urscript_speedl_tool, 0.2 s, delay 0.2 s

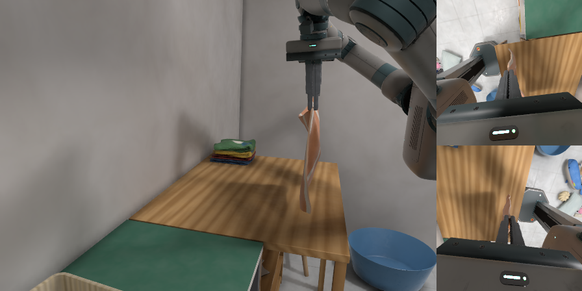R 375 103 1267, 4 99 -12, 95 -7 -29, 6. L 251 102 863, 10 99 8, -95 7 30, 2. Base. Camera 1254, 0 24 97, 100 -1 0

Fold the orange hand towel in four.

speedl(in_tool([0.024, 0.001, 0.008, 0.02, -0.06, -0.01]), a=5) # right
rq_move(246) # right
speedl(in_tool([0.022, -0.002, 0.008, -0.02, -0.04, 0.01]), a=5) # left
rq_move(255) # left
set_base([0.000, 0.000, 0.00])
